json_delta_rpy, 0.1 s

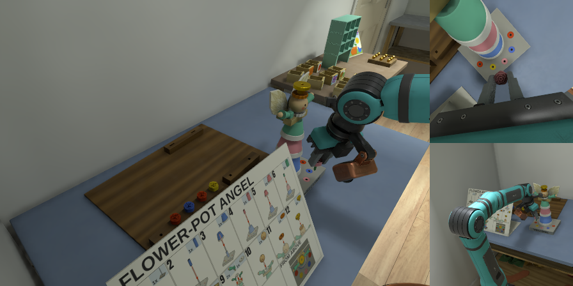R 531 20 129, 28 -13 -95, -43 -90 0, 24. Base. Camera 309 607 586, 59 -56 -58, -68 -73 1

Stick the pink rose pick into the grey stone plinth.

{"arm": {"position": {"x": 4.5, "y": -4.5, "z": -9.8}, "rotation": {"roll": 0.1, "pitch": -0.1, "yaw": 1.4}, "grip": 0.17}}
